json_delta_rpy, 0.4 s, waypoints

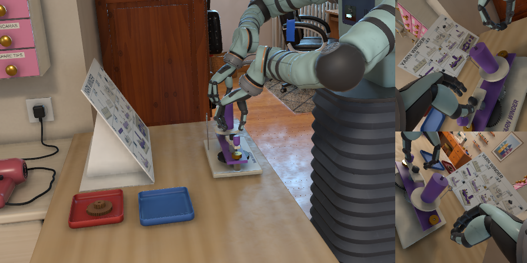R 427 -172 125, 0 0 -100, 95 30 0, 10, tips 13 26 104, 20 48 105, 5 50 105. L 437 38 116, 0 0 -100, -92 38 0, 29, tips 13 -18 105, 21 -59 106, 6 -60 105. Base. Camera 667 1201 529, -11 -94 -34, -99 14 -6

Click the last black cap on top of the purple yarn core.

{"right": {"position": {"x": 2.3, "y": 51.1, "z": 47.4}, "rotation": {"roll": 0.0, "pitch": 0.2, "yaw": 0.1}, "grip": 0.00, "thumb": {"thumb_x": 1.6, "thumb_y": 16.6, "thumb_z": -5.4}, "index": {"index_x": -1.7, "index_y": -8.8, "index_z": -3.6}, "middle": {"middle_x": -0.4, "middle_y": -8.3, "middle_z": -3.5}}, "left": {"position": {"x": -0.8, "y": 59.9, "z": 39.2}, "rotation": {"roll": 0.0, "pitch": 0.0, "yaw": 1.6}, "grip": 0.39, "thumb": {"thumb_x": -0.6, "thumb_y": 0.8, "thumb_z": 0.0}, "index": {"index_x": -0.1, "index_y": -1.9, "index_z": 0.0}, "middle": {"middle_x": 0.0, "middle_y": -1.6, "middle_z": 0.0}}}
